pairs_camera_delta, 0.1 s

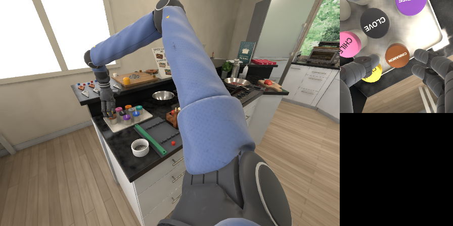R -392 -5 883, -2 85 52, 7 52 -85, 57, tips 0 -40 176, 15 39 178, -15 39 178. Base. Head -59 31. Camera 544, 0 -85 -52

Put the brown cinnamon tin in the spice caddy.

position x=+1 y=+9 z=+6 rotation rx=+0.4 ry=+0.0 rz=+0.0 grip=-5 thumb thumb_x=+0 thumb_y=+3 thumb_z=+0 index index_x=+0 index_y=-4 index_z=+0 middle middle_x=+0 middle_y=-4 middle_z=+0 | base forward=+0 left=+0 turn_left=+0.0
